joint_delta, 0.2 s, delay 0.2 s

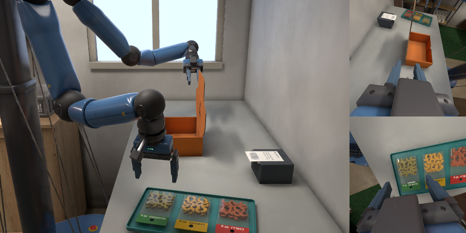R joints 37 16 92 12 -113 -110, 449 -438 123, 4 21 -98, 98 -21 0, 94. L joints 23 34 67 55 -113 -95, 598 250 227, 3 -80 -59, -100 -2 -2, 36. Torso joints 752. Base. Camera 493 -1216 568, 1 94 -33, 100 -1 0

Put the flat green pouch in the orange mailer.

R491492483499527503500 L500500499500500500500 B500500500
